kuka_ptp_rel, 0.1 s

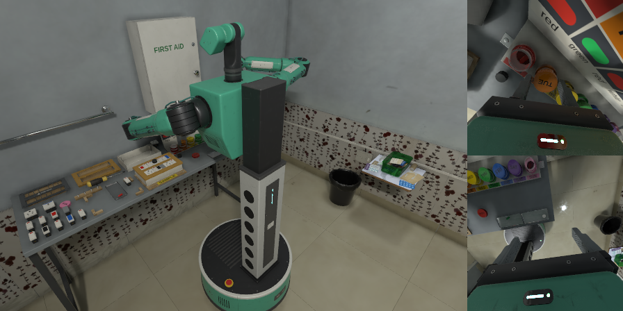R joints 105 80 -94 131 -81 97 -127, 404 -364 1075, 0 0 -100, -1 -100 0, 110. L joints 69 12 -88 79 -110 83 -81, 600 -17 813, 0 0 -100, 53 -85 0, 56. Torso joints 656. Base. Camera -738 708 1605, 64 -56 -53, -67 -74 -3

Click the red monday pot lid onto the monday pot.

L: PTP_REL {A1 0.70, A2 0.57, A3 0.32, A4 1.76, A5 0.52, A6 0.94, A7 0.97}
